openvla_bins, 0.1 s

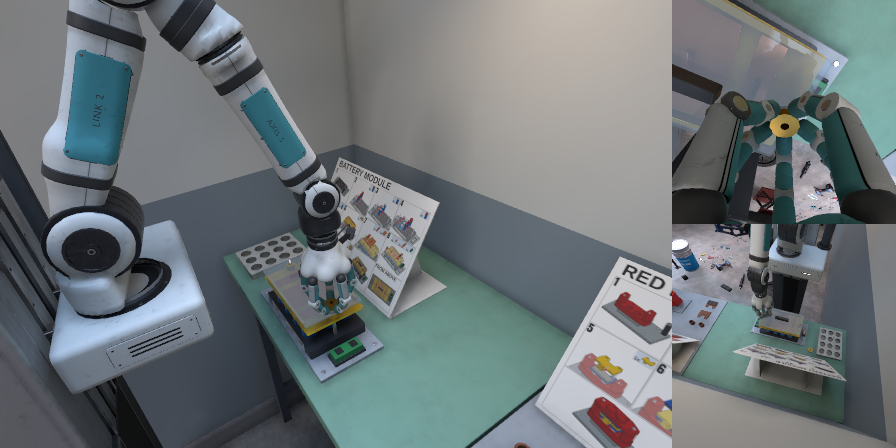R -11 165 790, 10 87 49, 6 49 -87, 24, tips 0 -20 146, 20 -7 146, 13 16 147, -12 16 146, -18 -6 146. Base. Camera 656, -10 -87 -49

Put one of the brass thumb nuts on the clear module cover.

128 127 128 132 163 148 14 128 128 128 128 128 128 128 128 128 128 128 128 128 128 128 128 128 128
